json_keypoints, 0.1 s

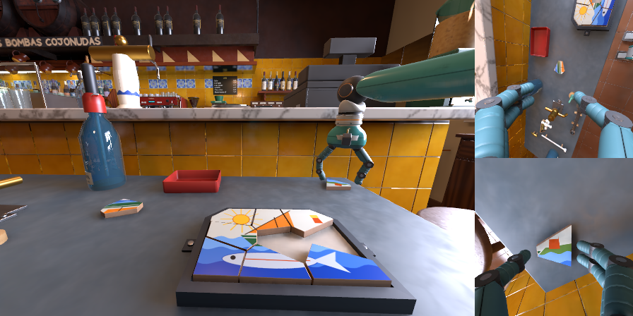R 640 -288 34, 2 0 -100, 48 88 1, 72, tips 0 -45 145, 12 43 147, -12 44 147. L 381 244 334, 44 2 -90, -90 -9 -44, 61, tips 0 40 146, 12 -38 146, -12 -38 147. Base. Camera 192 2 185, 98 2 -21, 2 -100 0
{"right": {"points": [638.3, -288.6, 154.3, 618.7, -328.5, 33.8, 662.3, -248.0, 34.8], "thumb": [0.0, -44.8, 145.2], "index": [11.5, 43.4, 146.5], "middle": [-11.5, 44.4, 146.6]}, "left": {"points": [329.1, 242.1, 441.9, 345.2, 240.8, 316.3, 417.6, 248.1, 351.6], "thumb": [0.0, 39.7, 145.8], "index": [11.5, -38.2, 146.3], "middle": [-11.5, -38.3, 146.7]}, "base": [0.0, 0.0, 0.000]}

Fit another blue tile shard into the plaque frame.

{"right": {"points": [639.1, -286.6, 149.3, 619.6, -326.5, 28.8, 663.3, -245.9, 29.8], "thumb": [0.0, -44.6, 145.2], "index": [11.5, 43.6, 146.5], "middle": [-11.5, 44.3, 146.6]}, "left": {"points": [329.2, 242.2, 441.9, 344.9, 240.9, 316.2, 417.9, 248.3, 351.7], "thumb": [0.0, 39.1, 145.7], "index": [11.5, -38.6, 146.4], "middle": [-11.5, -37.8, 146.7]}}
